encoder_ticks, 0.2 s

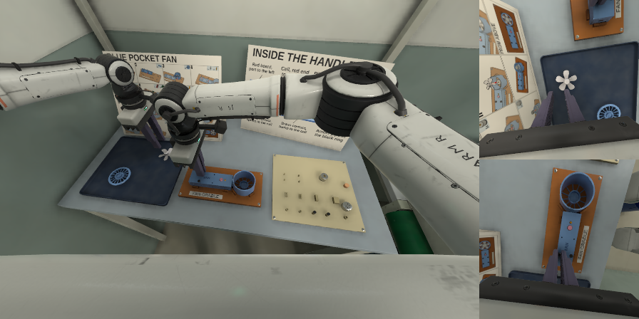R joints 89 -11 -100 71 -88 81 -1, 412 127 46, 0 0 -100, -99 13 0, 7. L joints 94 44 -108 77 96 -76 -66, 543 304 44, 0 0 -100, -99 14 0, 28. Torso joints 345. Base. Head 0 55. Camera 141 0 497, 57 0 -82, 0 -100 0
3056,1924,913,2853,1047,2965,2039,7,3117,2547,820,2928,3143,1183,1301,28,345,0,0,2048,2048,2674

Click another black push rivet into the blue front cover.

3041,1919,902,2841,1039,2955,2034,0,3115,2545,821,2921,3145,1183,1297,28,344,0,0,2048,2048,2673
